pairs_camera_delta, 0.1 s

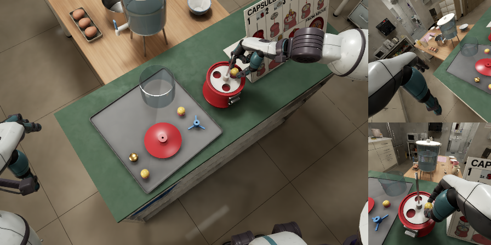R 186 -189 967, -41 53 74, -53 -80 28, 9, tips 22 37 153, 23 77 154, 9 55 83. L -356 77 640, -3 36 93, 21 92 -34, 119, tips 21 14 152, 30 -130 154, 6 -130 154. Camera 962, 3 -36 -93

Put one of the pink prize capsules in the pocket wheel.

R: position x=+0 y=+2 z=+5 grip=-9 thumb thumb_x=+1 thumb_y=+9 thumb_z=-2 index index_x=+1 index_y=-9 index_z=-3 middle middle_x=+0 middle_y=+0 middle_z=-3 | L: position x=+0 y=+0 z=+0
